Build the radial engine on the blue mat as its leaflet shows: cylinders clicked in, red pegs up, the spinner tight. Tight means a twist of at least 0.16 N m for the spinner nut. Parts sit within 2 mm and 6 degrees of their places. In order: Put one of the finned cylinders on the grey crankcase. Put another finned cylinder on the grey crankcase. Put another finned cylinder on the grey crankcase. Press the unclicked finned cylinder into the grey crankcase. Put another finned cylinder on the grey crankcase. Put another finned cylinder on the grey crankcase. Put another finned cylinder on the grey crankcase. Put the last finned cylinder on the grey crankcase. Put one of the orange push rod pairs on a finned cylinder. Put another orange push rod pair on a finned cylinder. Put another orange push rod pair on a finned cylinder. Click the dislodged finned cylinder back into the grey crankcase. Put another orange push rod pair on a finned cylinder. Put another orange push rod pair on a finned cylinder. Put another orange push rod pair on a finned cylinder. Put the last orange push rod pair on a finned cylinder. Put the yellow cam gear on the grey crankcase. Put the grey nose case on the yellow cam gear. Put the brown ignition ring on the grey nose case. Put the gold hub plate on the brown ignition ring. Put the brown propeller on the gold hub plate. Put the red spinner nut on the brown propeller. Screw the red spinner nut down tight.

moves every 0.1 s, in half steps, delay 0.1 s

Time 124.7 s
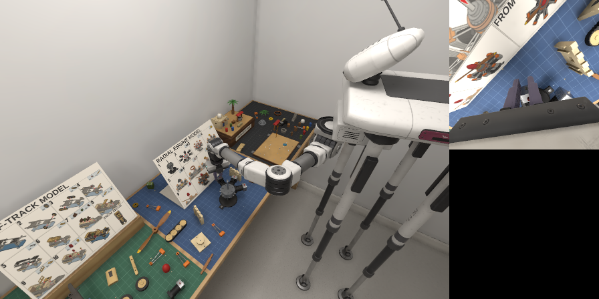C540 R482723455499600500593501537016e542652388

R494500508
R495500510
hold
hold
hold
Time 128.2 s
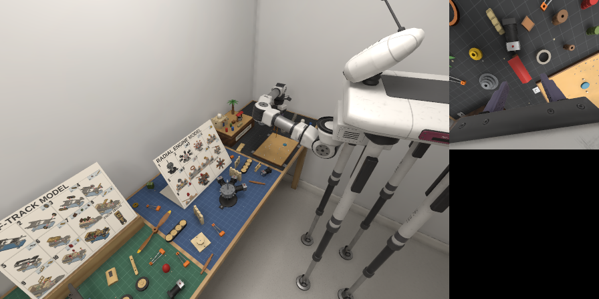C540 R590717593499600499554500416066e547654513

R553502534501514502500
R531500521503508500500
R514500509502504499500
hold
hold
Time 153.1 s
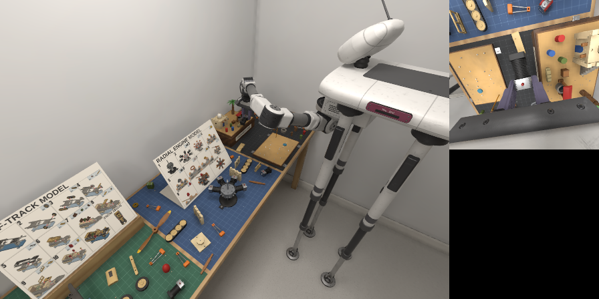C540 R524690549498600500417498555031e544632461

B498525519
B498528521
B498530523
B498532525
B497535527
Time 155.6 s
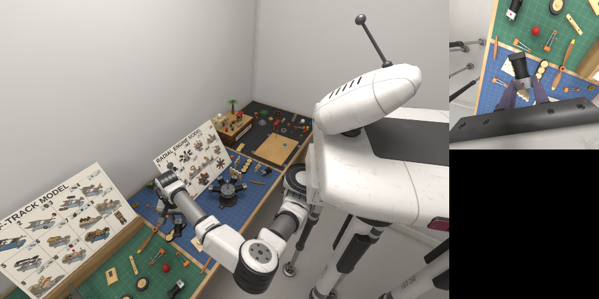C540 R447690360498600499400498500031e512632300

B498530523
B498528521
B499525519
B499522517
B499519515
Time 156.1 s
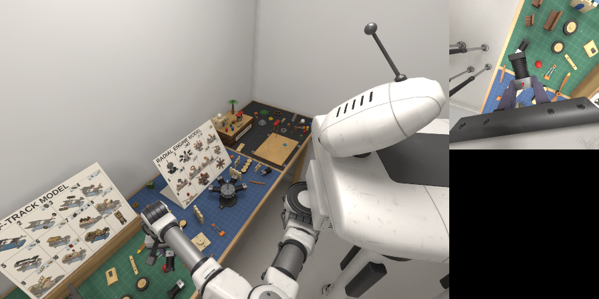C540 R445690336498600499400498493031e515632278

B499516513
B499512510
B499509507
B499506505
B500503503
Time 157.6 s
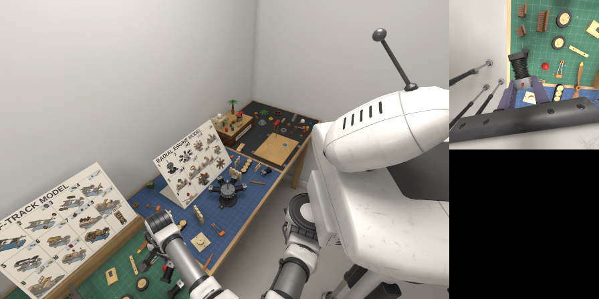C540 R449695338493600494418498557031e510634271

R519520575492598506500
R520520577495600507500e464526517
R518522578495600509500e465532515
R518522578497600508500
R520520577497600508500
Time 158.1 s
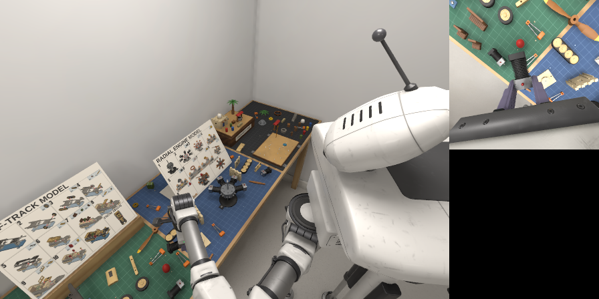C540 R454701359482598499498500600031e500640276

R520520579500600509500
R521520581502600508500
R521520581503600507500
R523522580505600506500
R526520581505600506500
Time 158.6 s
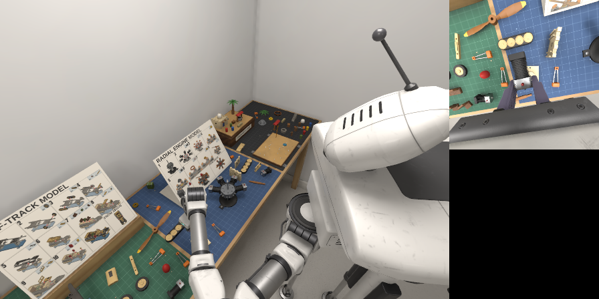C540 R459706379483597517574501568031e492649282

R528520580507600505500
R528520580508600503500
R529522577507602501500e458548551
R530522576506602499500e454548560
R531520574506600499500e454546571
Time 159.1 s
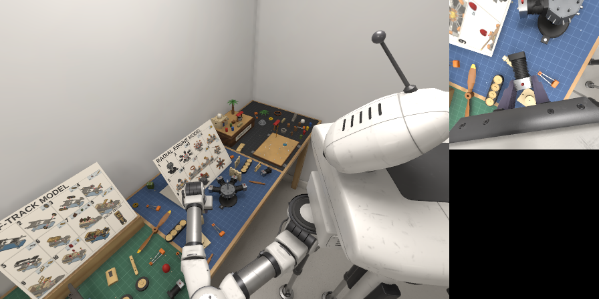C540 R467712401504595530598502480031e481662294

R530520572507598497500
R526528558505584496500
R519532544504564498500
R511532523502534499500
R503530507502512499500
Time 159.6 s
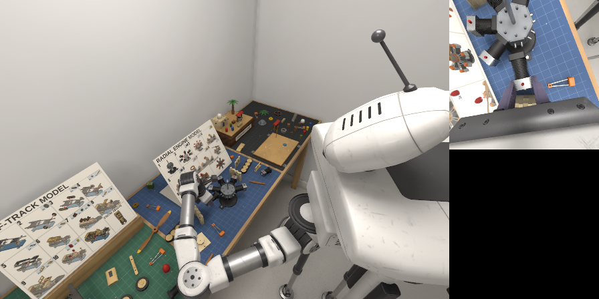C540 R473719415525594523565501424031e472670312

R500518500
hold
hold
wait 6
R498500501
hold
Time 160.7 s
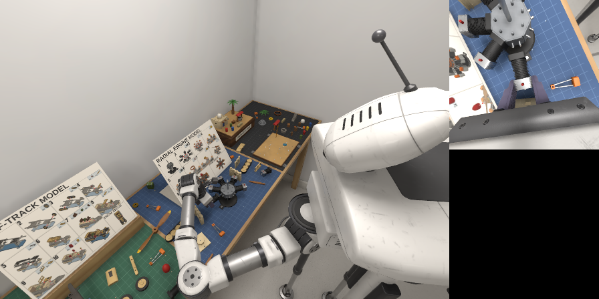C540 R473721415525594523564502423031e472671312

hold
hold
R509508505
R517514507497498499500
R516510510
R511502508500500500500
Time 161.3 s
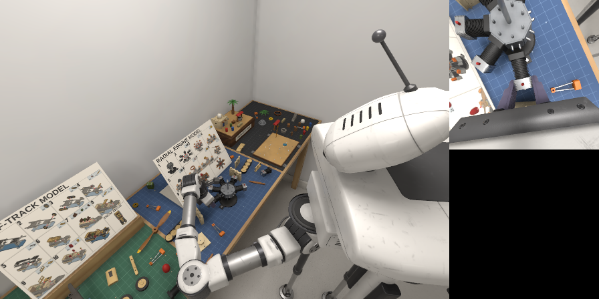C540 R475723416525594523565501424031e472672313

R511500508
R511500508
R509500509
R509500509
R509500509
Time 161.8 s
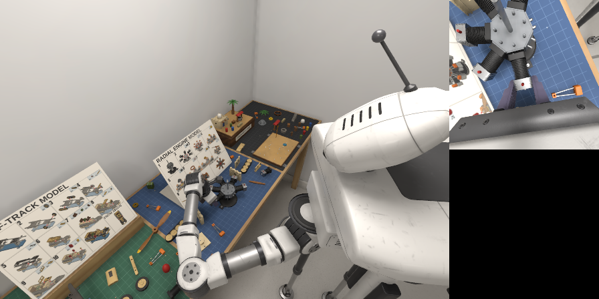C540 R478723418525594523565501424031e471672315

R511500508
R514500511
R518500514
R522500518
R523502520
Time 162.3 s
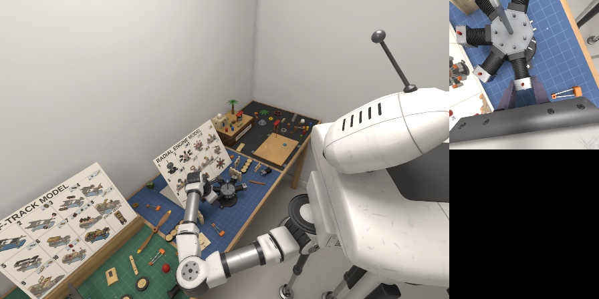C540 R478723418524594522565501424031e471671315

hold
hold
R522500518
hold
hold
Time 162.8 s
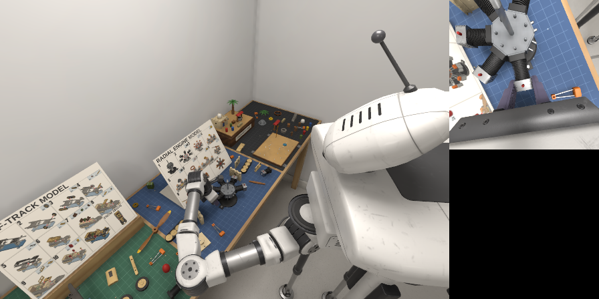C540 R478723419524595521565501424032e471671316

R515500513
R511500508
R504500503
R500500500
R498500501
hold
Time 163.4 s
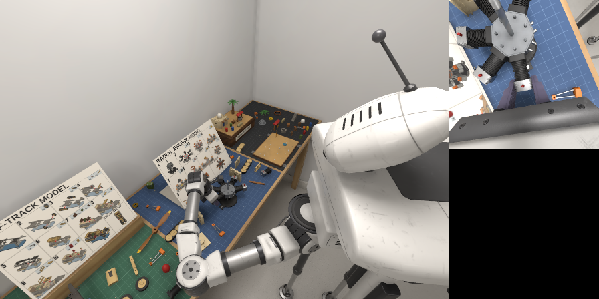C540 R479723419525594522565501424031e471671316

hold
R497500499
hold
hold
R500500500500500500500
hold
hold
hold
R500500500
hold
hold
hold
R500500500500500500511
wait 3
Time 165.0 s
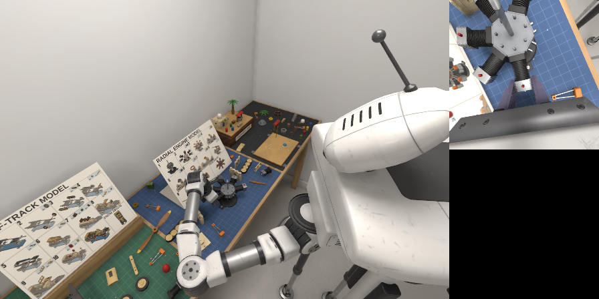C540 R479723419525594522565501424040e471671316

hold
hold
R500496500
R497478499502500499500
R489462490502500499524
R459462466497500504500
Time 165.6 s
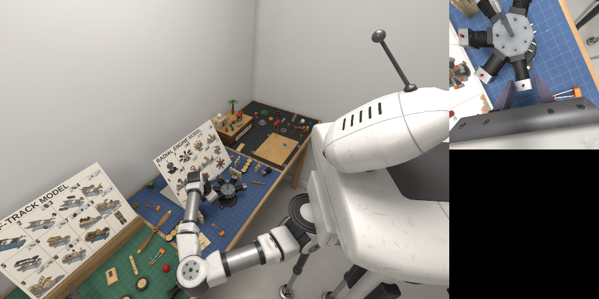C540 R478720418525594523565501424042e471670315

R432470442493498508500
R417486420491496509500
R422500402491496509500
R440506389492496511500
R460506380490496511500
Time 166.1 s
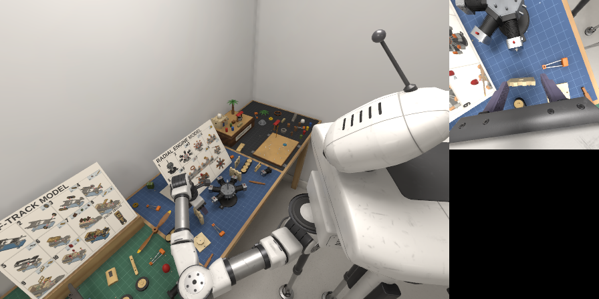C540 R459716395517597517567501426066e477664300

R470506374490498511500
R477506374489498510500
R478506373489496510500
R478506373489496510500
R477504374489496510500
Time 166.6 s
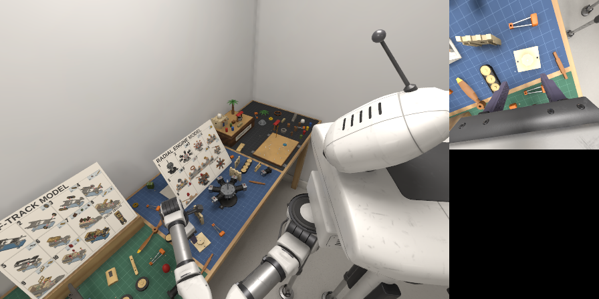C540 R453717364508599509569501428066e494660278

R478504377489496510500
R482506389491496509500
R486504407493498508500e553498463
R488502435494498505500e535504476
R492502461e517504489
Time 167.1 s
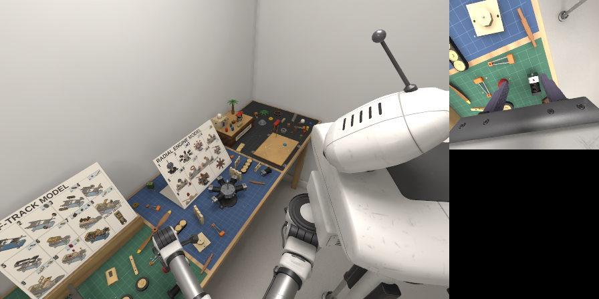C540 R448718334500600501571501430066e509659266

R497502484e510498493
hold
hold
hold
hold
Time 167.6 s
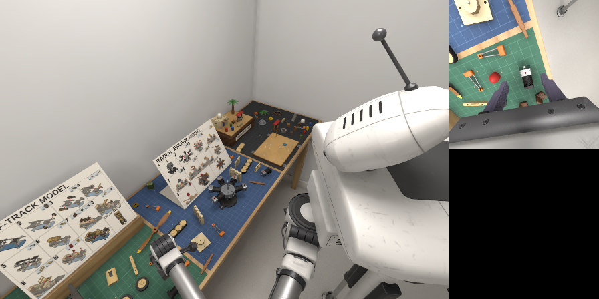C540 R447718331499600500571501430066e510659266

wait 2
R499516498498500501494
R501536497
R501558497500498500500
R501568497
R501560497500500500494
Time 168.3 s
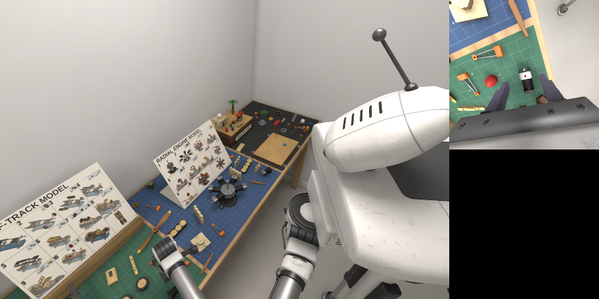C540 R447729330499600499572500431060e510664266

R502544499
R500532500500500500494
R500524500
R500514500500500500496
hold
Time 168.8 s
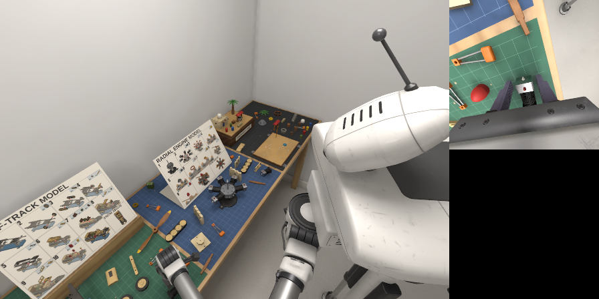C540 R448738330499600499572500430044e510668266

R500500500
hold
R500500500500500500494
hold
R500500500500500500494
hold
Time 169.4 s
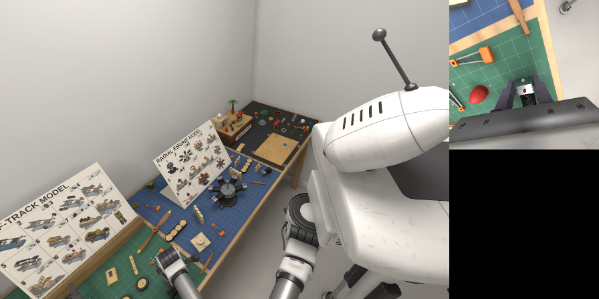C540 R448738330499600499572500430033e510668266

R500500500500500500494
hold
R500496500500500500494
R500478500
R500454500
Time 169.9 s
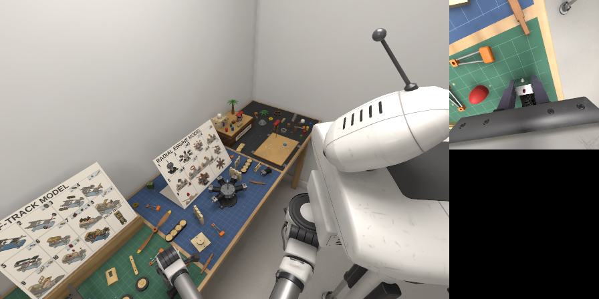C540 R448737330499600499572500430031e510667266

R500420500e501464497
R504394505500504500500
R520400528500526500500
R539428557498552501500
R554466585498578501500
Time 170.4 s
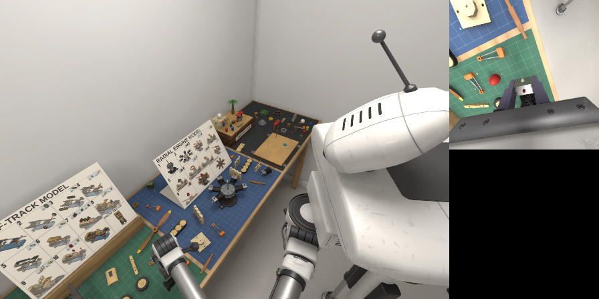C540 R450715334498600499562501422031e509656267

R565494602499592498500
R568508609499598498500
R568510609500598500500e437516548
R570510608502598499500
R571510610501598497500
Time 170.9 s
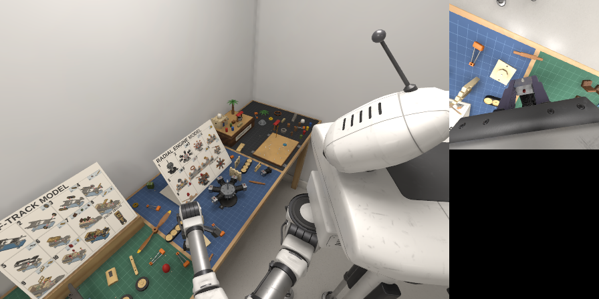C540 R468714362498600499480499402031e494657278

R569512611499598498500
R568510609500598500500
R570510608500598500500
R569512606500596500500
R560518591499582498500e450516608
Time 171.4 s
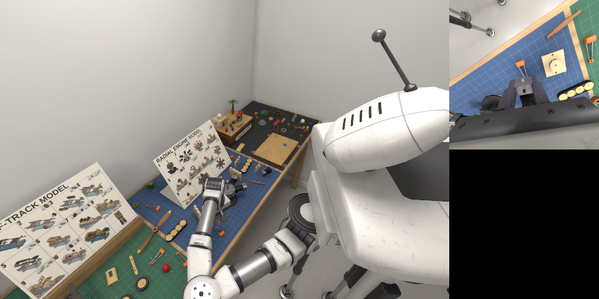C540 R487717392498600499409498458031e474658307

R546524571501564497500
R526528541502536499500
R509528514
R501518502500502500500
hold
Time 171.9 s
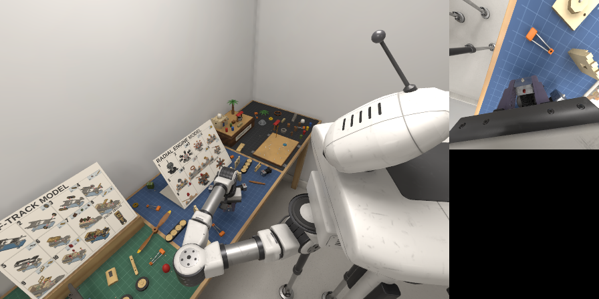C540 R495724405499600500400499496031e469662319

R500502500
hold
hold
hold
hold
R502500504
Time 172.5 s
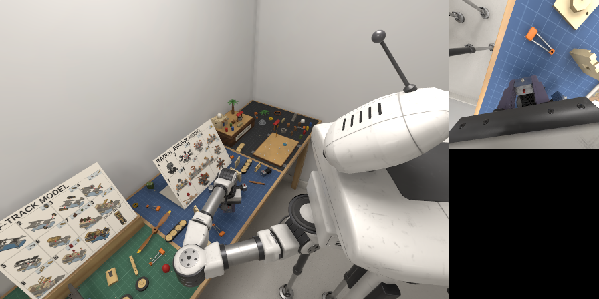C540 R496724405499600500400499496031e469662319

R503500510
R502500513
R502500513
R502500513
R500500513
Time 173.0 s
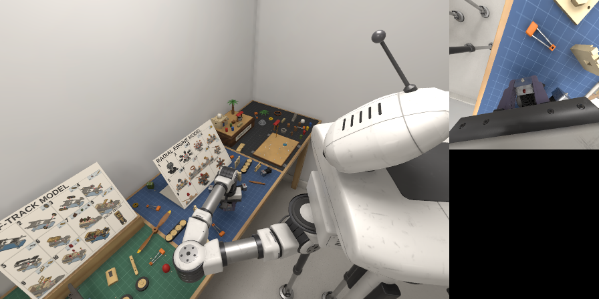C540 R496724408499600500400499496031e468662323

R499500512
R500500513
R500500513
R500500513
R499500516
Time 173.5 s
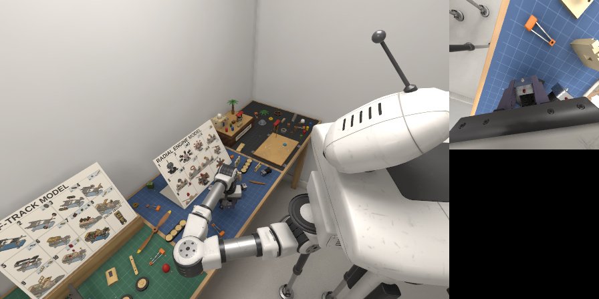C540 R496724410499600499400499496031e468662326

R499502521
R499502525
R500500529
hold
hold
